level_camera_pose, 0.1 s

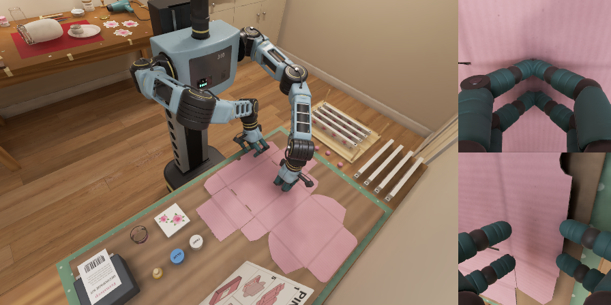R 157 751 616, 23 93 -28, -59 37 72, 39, tips 19 -26 111, 19 29 113, -19 29 113, -19 -26 111. L 266 758 465, 1 100 -1, -77 0 -64, 0, tips 19 3 129, 19 -6 129, -19 -4 129, -19 5 129. Base. Camera 782, 5 77 64, 100 -6 0
R539688404523593472441537572039t500500500i500500500m500500500r500500500 L566689366501600499423500436000t500500500i500500500m500500500r500500500 B500500500

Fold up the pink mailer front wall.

R542683401524593471441537572035t500499500i500496496m500496496 L566693366500600500423500436000t500474483i500538470m500536470r500464471
